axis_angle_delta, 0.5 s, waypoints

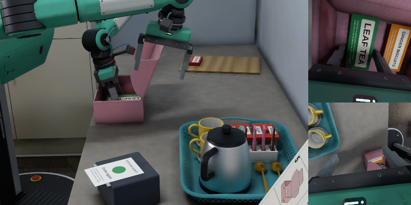R 701 -156 1012, -22 -10 -97, -89 -40 24, 110. L 467 28 819, 24 12 -96, 42 -91 -1, 71. Base. Camera 1208 -1266 1460, -39 83 -41, 91 42 -3

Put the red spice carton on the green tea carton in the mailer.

right position: 0.0 0.0 0.0; rotation: -0.96 0.28 -0.04 0.1
left position: -1.7 0.7 8.0; rotation: -0.73 0.68 0.09 0.5
base: 0.0 0.0 0.0
